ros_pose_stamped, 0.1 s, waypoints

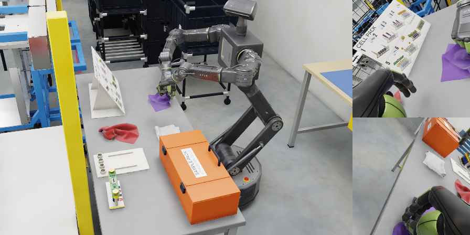R 444 -6 49, 0 -1 -100, 9 100 -1, 0, tips 16 47 122, 24 53 125, 5 53 125, -10 43 56, -22 42 51. L 522 233 178, 3 -3 -100, -72 70 -4, 45, tips 15 -17 125, 24 -77 126, 7 -77 126, -10 -40 66, -22 -39 59. Base. Camera 965 2027 1257, -22 -80 -55, -97 25 3
right_pose: {position: {x: 0.4442, y: -0.0056, z: 0.0491}, orientation: {x: 0.047, y: 0.999, z: -0.004, w: 0.002}}
right_gripper: {position: 0.0000}
right_thumb: {thumb_x: 0.0157, thumb_y: 0.0468, thumb_z: 0.1221}
right_index: {index_x: 0.0243, index_y: 0.0525, index_z: 0.1250}
right_middle: {middle_x: 0.0054, middle_y: 0.0534, middle_z: 0.1245}
right_ring: {ring_x: -0.0100, ring_y: 0.0431, ring_z: 0.0561}
right_little: {little_x: -0.0217, little_y: 0.0415, little_z: 0.0510}
left_pose: {position: {x: 0.5223, y: 0.2327, z: 0.1782}, orientation: {x: -0.389, y: 0.921, z: -0.020, w: 0.005}}
left_gripper: {position: 0.0448}
left_thumb: {thumb_x: 0.0149, thumb_y: -0.0170, thumb_z: 0.1246}
left_index: {index_x: 0.0241, index_y: -0.0768, index_z: 0.1255}
left_middle: {middle_x: 0.0065, middle_y: -0.0769, middle_z: 0.1257}
left_ring: {ring_x: -0.0103, ring_y: -0.0404, ring_z: 0.0659}
left_little: {little_x: -0.0217, little_y: -0.0389, little_z: 0.0594}
base: {forward: 0.0000, left: 0.0000, turn_left: 0.000}

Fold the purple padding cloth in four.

right_pose: {position: {x: 0.4450, y: -0.0047, z: 0.0503}, orientation: {x: 0.040, y: 0.999, z: -0.003, w: 0.003}}
right_thumb: {thumb_x: 0.0167, thumb_y: 0.0518, thumb_z: 0.1201}
right_index: {index_x: 0.0223, index_y: 0.0495, index_z: 0.1230}
right_middle: {middle_x: 0.0054, middle_y: 0.0494, middle_z: 0.1225}
right_ring: {ring_x: -0.0100, ring_y: 0.0411, ring_z: 0.0582}
right_little: {little_x: -0.0211, little_y: 0.0409, little_z: 0.0516}
left_pose: {position: {x: 0.5220, y: 0.2328, z: 0.1784}, orientation: {x: -0.391, y: 0.920, z: -0.019, w: 0.007}}
left_gripper: {position: 0.0445}
left_thumb: {thumb_x: 0.0150, thumb_y: -0.0168, thumb_z: 0.1246}
left_index: {index_x: 0.0241, index_y: -0.0769, index_z: 0.1255}
left_ring: {ring_x: -0.0103, ring_y: -0.0404, ring_z: 0.0656}
left_little: {little_x: -0.0210, little_y: -0.0395, little_z: 0.0582}
base: {forward: 0.0000, left: -0.0007, turn_left: 0.000}
